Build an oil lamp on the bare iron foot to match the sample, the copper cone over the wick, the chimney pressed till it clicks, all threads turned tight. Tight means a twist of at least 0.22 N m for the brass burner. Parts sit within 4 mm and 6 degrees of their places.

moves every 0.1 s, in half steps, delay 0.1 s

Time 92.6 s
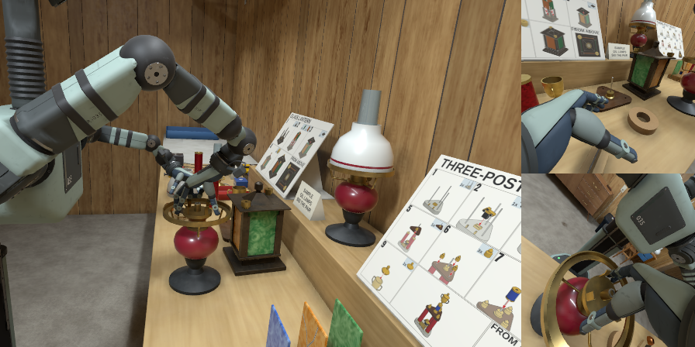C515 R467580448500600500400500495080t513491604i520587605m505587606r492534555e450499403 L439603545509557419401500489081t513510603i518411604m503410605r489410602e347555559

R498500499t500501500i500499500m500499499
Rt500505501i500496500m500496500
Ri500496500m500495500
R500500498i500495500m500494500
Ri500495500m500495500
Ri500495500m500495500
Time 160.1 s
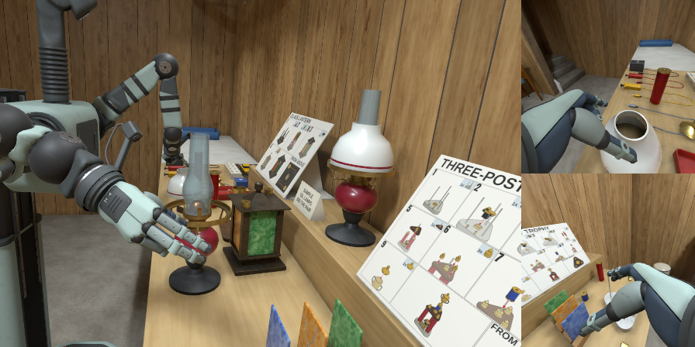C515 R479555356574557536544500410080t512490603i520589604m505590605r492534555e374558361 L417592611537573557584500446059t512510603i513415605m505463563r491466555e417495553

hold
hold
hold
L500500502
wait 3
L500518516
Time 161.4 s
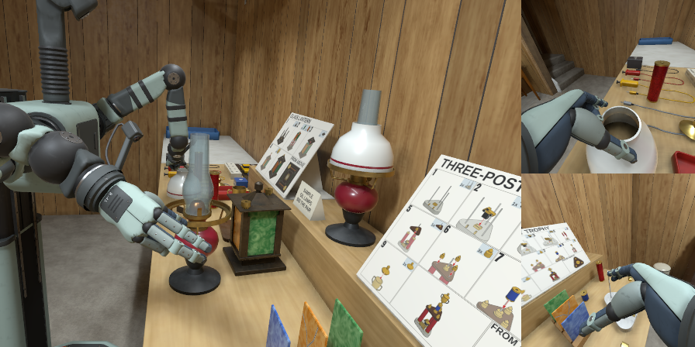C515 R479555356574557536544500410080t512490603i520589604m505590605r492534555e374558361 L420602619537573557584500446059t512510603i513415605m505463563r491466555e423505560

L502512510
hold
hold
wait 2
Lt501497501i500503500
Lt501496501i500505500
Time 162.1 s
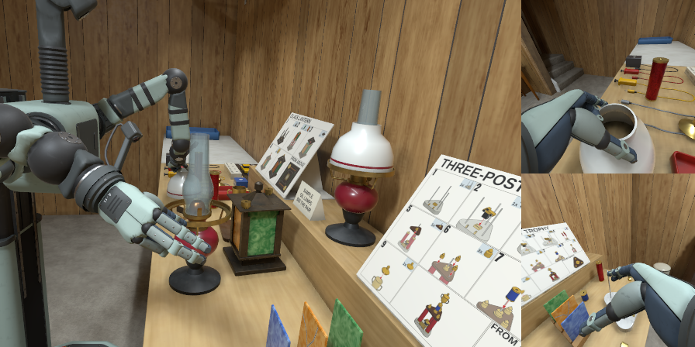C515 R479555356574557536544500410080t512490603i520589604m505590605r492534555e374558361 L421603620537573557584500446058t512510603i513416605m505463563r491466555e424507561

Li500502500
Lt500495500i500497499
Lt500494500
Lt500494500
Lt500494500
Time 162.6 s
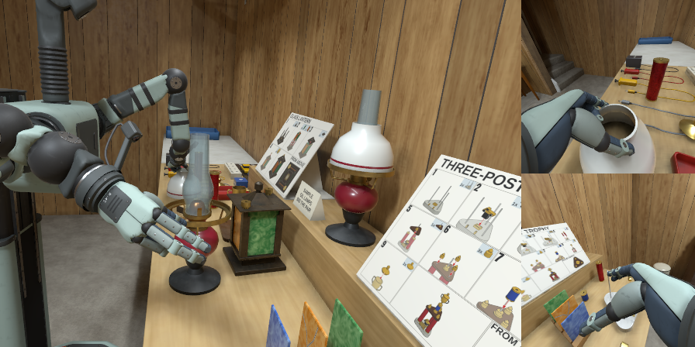C515 R479555356574557536544500410080t512490603i520589604m505590605r492534555e374558361 L421603620537573557584500446048t513501604i513417606m505463563r491466555e424507561

Lt500495501i500501501
Lt500486501i500512502m500500498r500500499
Lt501475500i501522502m500500497r500500497
L499498502t501472498i501524501
L499488502t501472498i501524501m500500497
L499474502i501525500r500500498
L498460500t502474498m501500497r500500498
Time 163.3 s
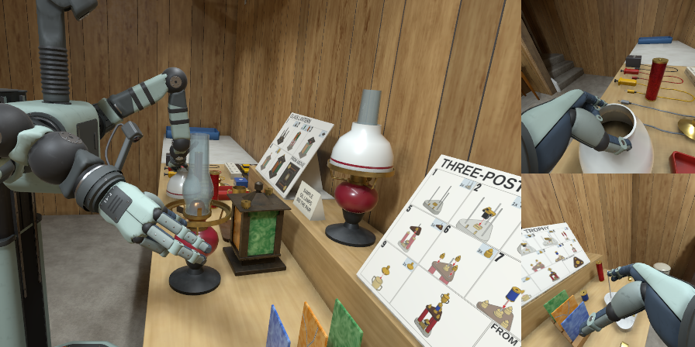C515 R479555356574557536544500410080t512490603i520589604m505590605r492534555e374558361 L421601621537573557584500446043t512498605i513420606m505463559r491466552e422504560

L496452499r500500498e470460497
L496448499
L496454501m500500498r500499498
L498464500
L498478500
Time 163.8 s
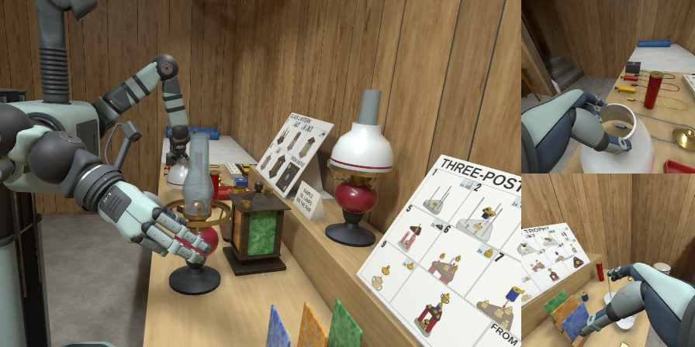C515 R479555356574557536544500410080t512490603i520589604m505590605r492534555e374559361 L421590620537573557584500446043t512498605i513421606m506463556r491465549e415495559

L499488502t504473498m500500498r500499498
hold
hold
Lm500499498r500499499
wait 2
L504468493
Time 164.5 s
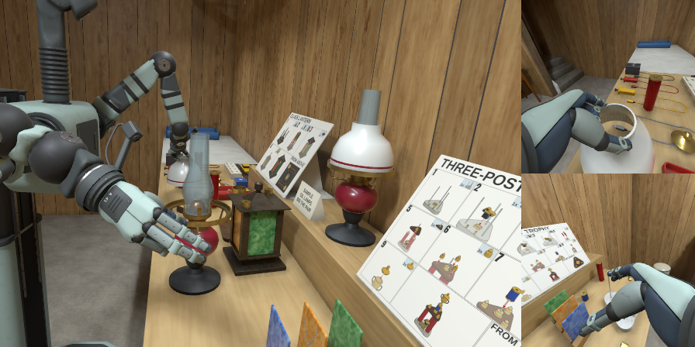C515 R479555356574557536544500410080t512490603i520589604m505590605r492534555e374558361 L421588620537573557584500446044t513498605i513421606m506462553r491464547e414494558

L515434484
L537404464
L556392443
L576384422
L587384409
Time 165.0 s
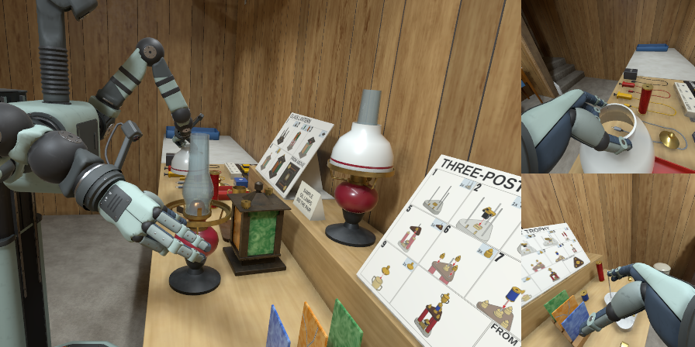C515 R479555356574557536544500410080t512490603i520589604m505590605r492534555e374559361 L431568611537573557584500446044t513498605i513421606m506462552r491464546e402481542

L591390400500504500500
L592398396498512500500e486498433
L584406395498532500500e472490468
L573416400500554500500e453478495
L560426409501568498500e439472502
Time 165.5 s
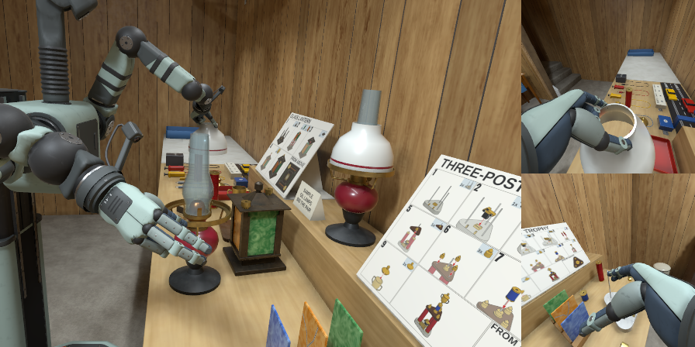C515 R479556356574557536544500410080t512490603i520589604m505590605r492534555e374559361 L455542585545573551575500433044t513498605i513421606m506462552r491464546e394478528

L554434415500572498500e437472521
L550440416500574500500e447476544
L549444414500574500500e465484576
L547446413500574498500e478492590
L545446413500574498500e487500583
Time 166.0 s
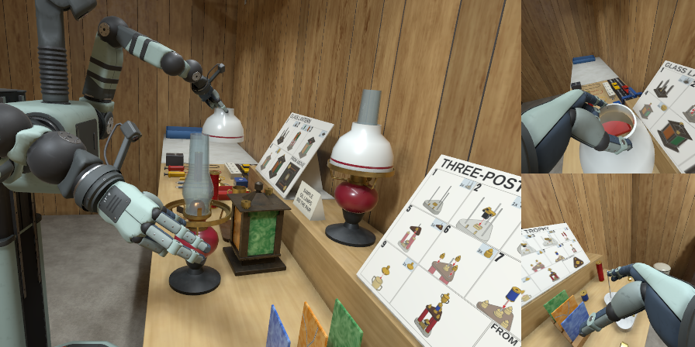C515 R479555356574557536544500410080t512490603i520589604m505590605r492534555e374558361 L470526560567573513518500402044t513498605i513421606m506462552r491464546e382473542

L540448408500574498500e492504568
L536450403500574500500e506512568
L533454399500574500500e528522573
L529458400500574500500e539530569
L525460399500574498500e544532553
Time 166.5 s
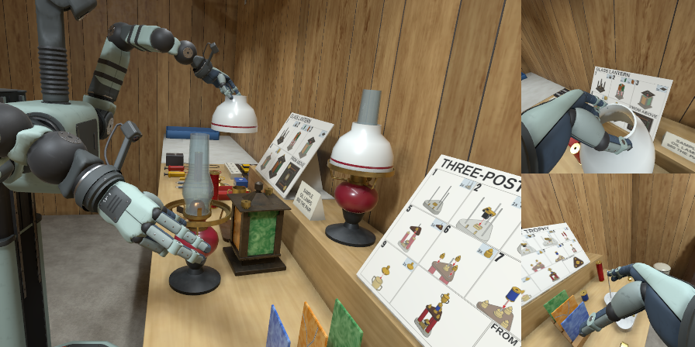C515 R479555356574557536544500410080t512490603i520589604m505590605r492534555e374558361 L481514532560573468454500411044t513498605i513421606m506462552r491464546e385477560

L520460396500574498500e539526532
L513464390500574500500e536518514
L505466386500574500500
L499470385500574498500
L493474384500574498500t501473497
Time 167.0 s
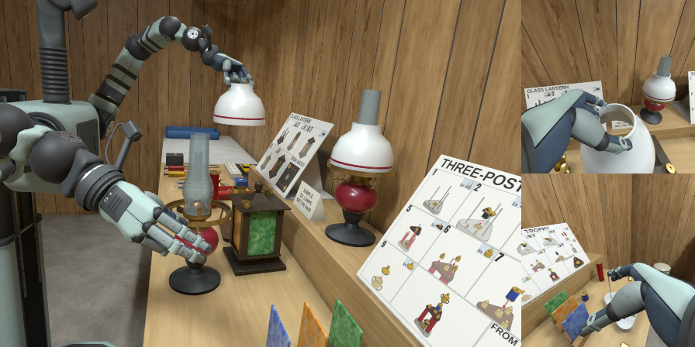C515 R479555356574557536544500410080t512490603i520589604m505590605r492534555e374558361 L485504503528573438409500458044t513498605i513421606m506462552r491464546e395481564

L484480384500574500500
L478482384500576500500
L470486384500576500500
L460490384500572500500
L450498385500562500500t504474498
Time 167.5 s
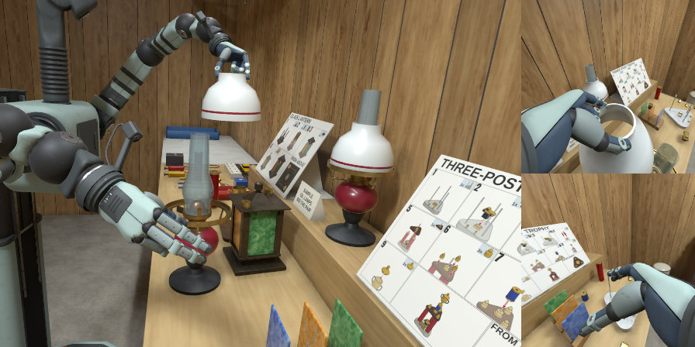C515 R479555356574557536544500410080t512490603i520589604m505590605r492534555e374558361 L479500472484573434403500524043t512497605i513420606m506462552r491464546e408486551

L443504390500552500500
L447516416500534500500
L461530448498516500500
L478558478
L494588499
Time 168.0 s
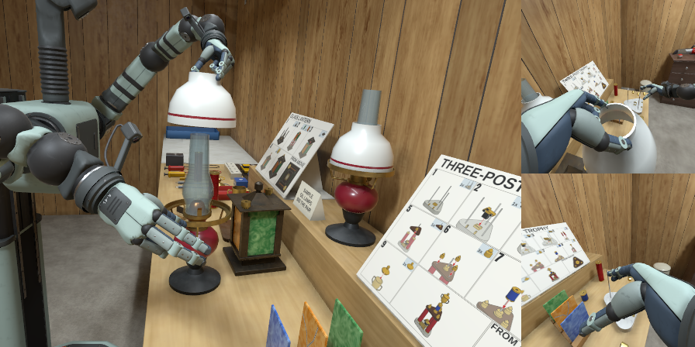C515 R479555356574557536544500410080t512490603i520589604m505590605r492534555e374558361 L467505450463573443416500554044t513497605i513421606m506462552r491464546e413490543

L501624506500500500500
L501646504
L500646500
L498628500
L496596501
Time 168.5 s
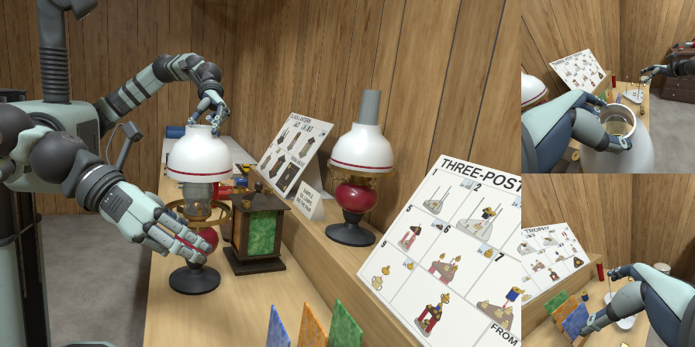C515 R479555356574557536544500410080t512490603i520589604m505590605r492534555e374558361 L467538450463573443416500554043t513497605i513421606m506462552r491464546e422500550

L495566503
L497530505
hold
hold
hold
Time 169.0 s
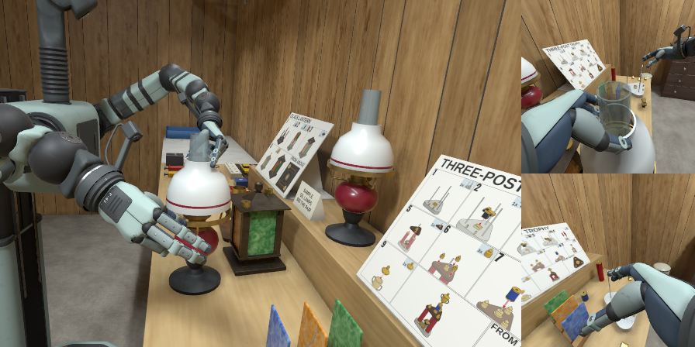C515 R479555356574557536544500410080t512490603i520589604m505590605r492534555e374558361 L467551450463573443416500554043t513497605i513421606m506462552r491464546e424504551

hold
hold
hold
hold
Lt501474498
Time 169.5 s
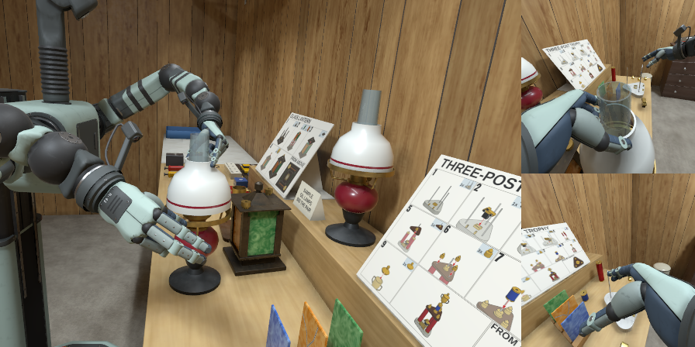C515 R479555356574557536544500410080t512490603i520589604m505590605r492534555e374558361 L467551450463573443416500554043t513497605i513421606m506462552r491464546e424504551

L496496501
hold
L497496503
hold
hold
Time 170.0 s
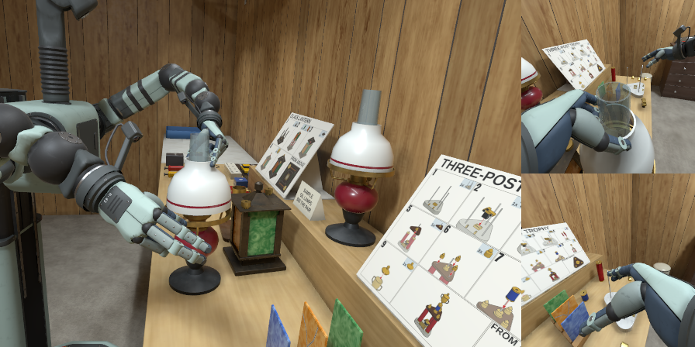C515 R479555356574557536544500410080t512490603i520589604m505590605r492534555e374558361 L466550450463573443416500554043t512497605i513421606m506462552r491464546e424503551

L495500503500500498500
L493504504497500497500
L493506504497500497500
L495506505497500497500
L493504504499500496500t504474498
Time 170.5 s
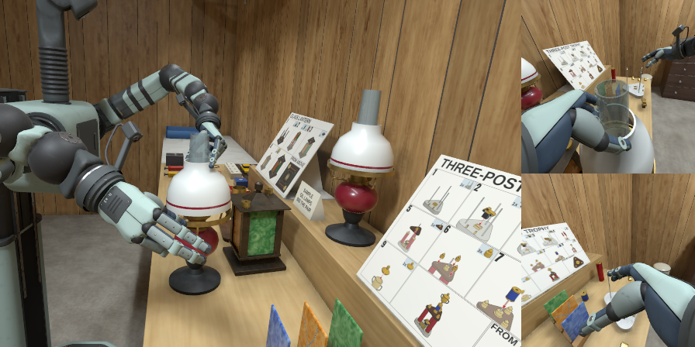C515 R479555356574557536544500410080t512490603i520589604m505590605r492534555e374558361 L466552450464573442416502554044t512497605i513421606m506462552r491464546e424504552

L493504504499500496500
L494504501
L497504503
L495504503
L493502504
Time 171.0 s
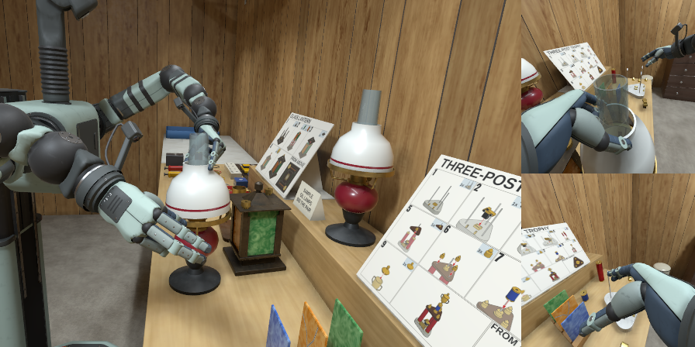C515 R479555356574557536544500410080t512490603i520589604m505590605r492534555e374558361 L465553450466573441416504554044t513497605i513421606m506462552r491464546e424504553

L491500504
L491500506
L495500505
L499502502
L500504500500500502500
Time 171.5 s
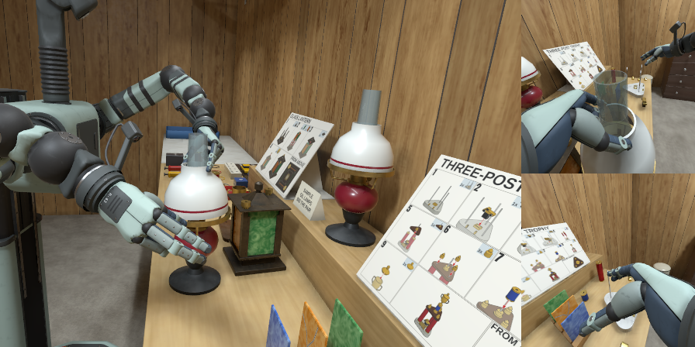C515 R479555356574557536544500410080t512490603i520589604m505590605r492534555e374558361 L464554451466573441416504554044t513497605i513421606m506462552r491464546e424505554

L502504500501500504500
L502504500503500503500
L503502497503500503500
L503502497503500503500
L504502499
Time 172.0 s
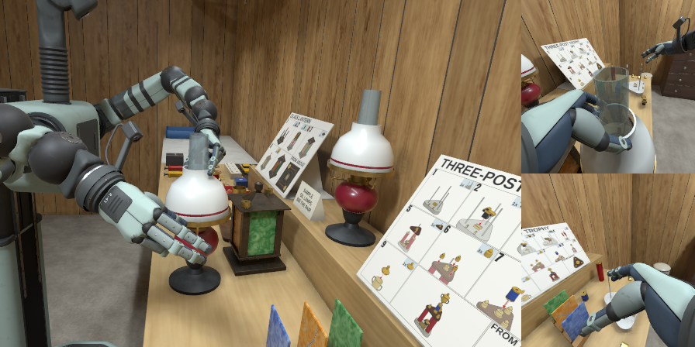C515 R479555356574557536544500410080t512490603i520589604m505590605r492534555e374558361 L465556450463573443416500554044t513497605i513421606m506462552r491464546e425505551

L500500500500500502500
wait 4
L499498502t500487500i500512501
Lt499500500i500501500
Lt500501500i500499500
hold
Lt501500500i500500501
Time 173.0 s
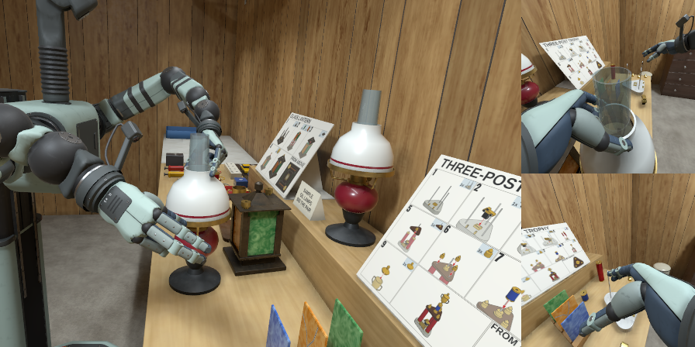C515 R479555356574557536544500410080t512490603i520589604m505590605r492534555e374558361 L466556450462573443416499554047t513500605i513418606m506462552r491464546e426506551

L497496505t501500500i501500500
L503486512t500505500i500497499
L509474519t500511498i500494498m500501504r500501504
L516456531t500512497i500492497m500502506
L520444540t500506499m500500506r500501504
L522434548t499502500m500500505r500501505
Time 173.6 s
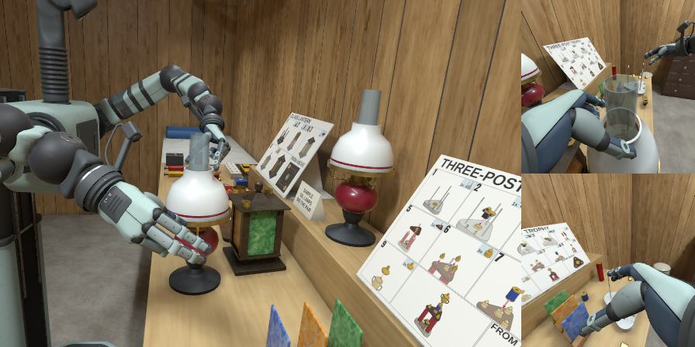C515 R479555356574557536544500410080t512490603i520589604m505590605r492534555e374558361 L469550454462573443416499554059t514511603i513415605m506463557r491465550e423503554

L516434550m500500504
L498444550m500501503r500501504
L475458549
L455472546e471490550
L446484542
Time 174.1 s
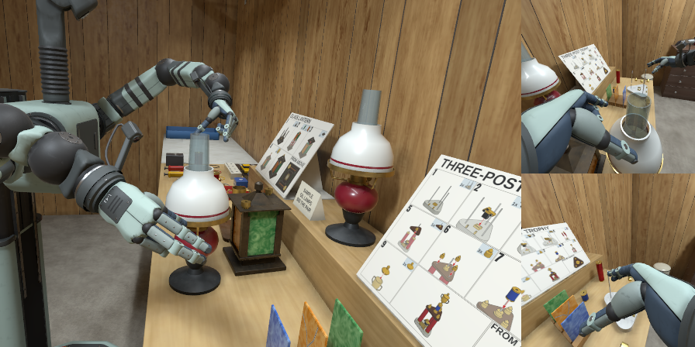C515 R479555356574557536544500410080t512490603i520589604m505590605r492534555e374558361 L469536466462573443416499554059t513511603i513415605m506464562r491466555e416498563

L452492532m500500501
L464494523
L480498511
hold
hold
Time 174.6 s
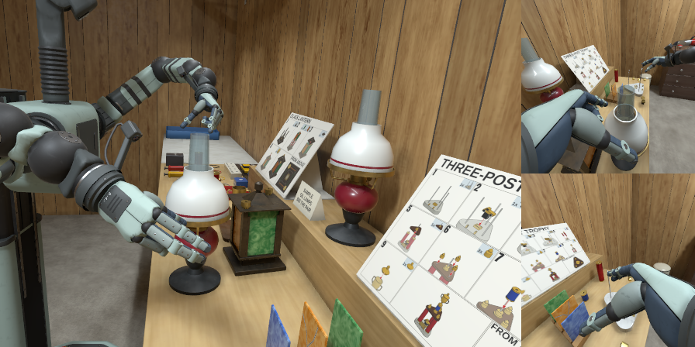C515 R479555356574557536544500410080t512490603i520589604m505590605r492534555e374558361 L460535472462573443416499554059t513511603i513415605m506464563r491466555e412497570

L497498503
L495498505
L488496519500498500500
L480496538500494500500
L472492556500488500500
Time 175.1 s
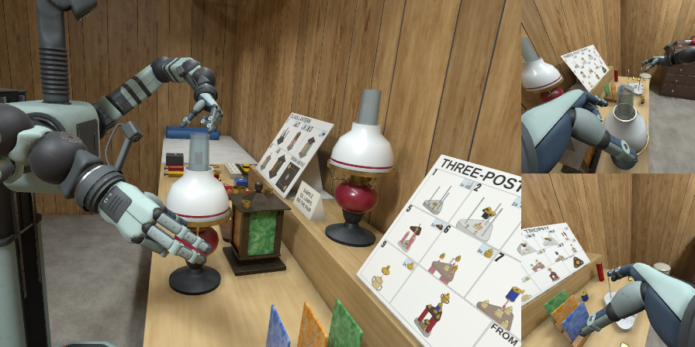C515 R479555356574557536544500410080t512490603i520589604m505590605r492534555e374558361 L459534474463573443416499554059t513511603i513415605m506464563r491466555e409497573

L465490568500486500500
L461488577500484500500
L458490582500482500500
L463490575500484500500
L468490563500486500500
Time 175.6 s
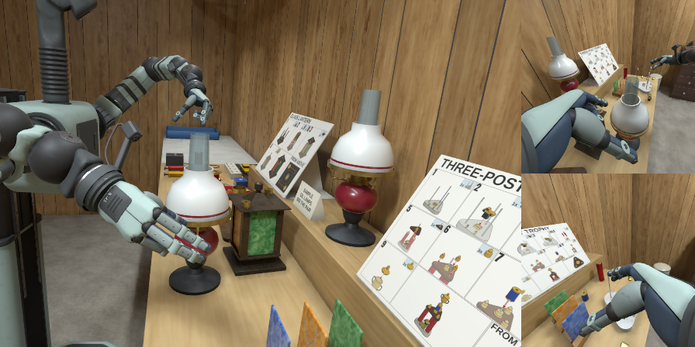C515 R479555356574557536544500410080t512490603i520589604m505590605r492534555e374559361 L450532492472573438409499541059t513511603i513415605m506464563r491466555e394499589

L477492549
L484496535500496500500
L490498519
hold
hold
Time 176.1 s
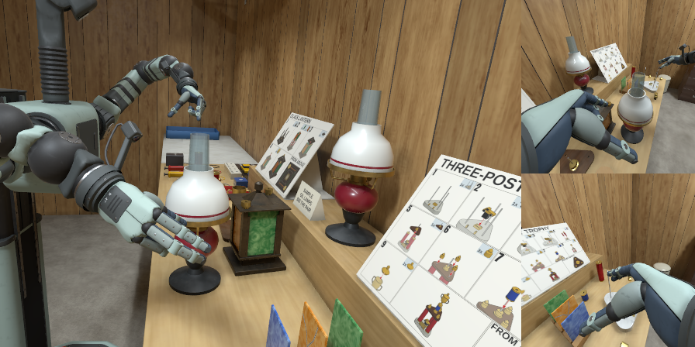C515 R479555356574557536544500410080t512490603i520589604m505590605r492534555e374558361 L446531501475573436407499536059t513511603i513415605m506464563r491466555e387501595

hold
hold
hold
hold
hold
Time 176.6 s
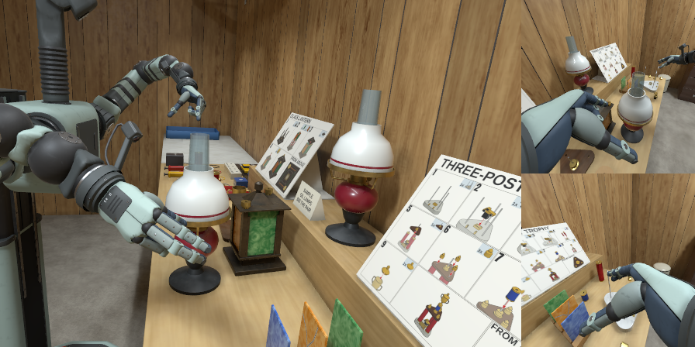C515 R479555356574557536544500410080t512490603i520589604m505590605r492534555e374558361 L446531501475573436407499536059t513511603i513415605m506464563r491466555e387501595

hold
hold
hold
hold
hold
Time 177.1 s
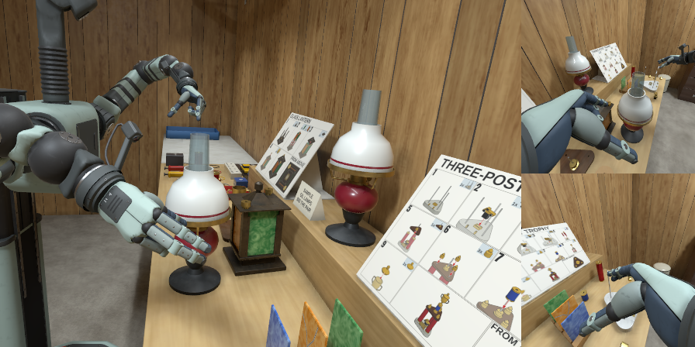C515 R479555356574557536544500410080t512490603i520589604m505590605r492534555e374558361 L446531501475573436407499536059t513511603i513415605m506464563r491466555e387501595

done
